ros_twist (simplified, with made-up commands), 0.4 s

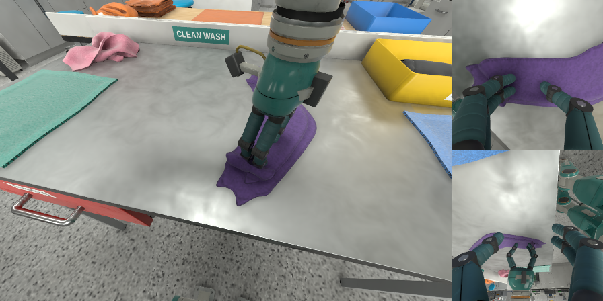R 301 -220 910, 9 45 -89, -99 17 -1, 79, tips 0 -48 145, 12 47 147, -12 47 147. L 368 -17 821, -1 0 -100, 88 -47 -1, 40, tips 0 29 145, 12 -28 146, -12 -28 147. Base. Head 12 52. Camera 182 16 1030, 60 13 -79, 21 -98 0

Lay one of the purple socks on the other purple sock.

right_twist: {linear: {x: 0.000, y: 0.000, z: 0.000}, angular: {x: 0.00, y: 0.00, z: 0.00}}
right_gripper: {position: 0.079}
right_thumb: {thumb_x: 0.000, thumb_y: 0.000, thumb_z: 0.000}
right_index: {index_x: 0.000, index_y: 0.000, index_z: 0.000}
right_middle: {middle_x: 0.000, middle_y: 0.000, middle_z: 0.000}
left_twist: {linear: {x: -0.018, y: 0.004, z: -0.003}, angular: {x: 0.00, y: 0.00, z: 0.00}}
left_gripper: {position: 0.040}
left_thumb: {thumb_x: 0.000, thumb_y: 0.000, thumb_z: 0.000}
left_index: {index_x: 0.000, index_y: 0.000, index_z: 0.000}
left_middle: {middle_x: 0.000, middle_y: 0.000, middle_z: 0.000}
cmd_vel: {linear: {x: 0.000, y: 0.000}, angular: {z: 0.000}}
head: {pan: 0.00, tilt: 0.00}
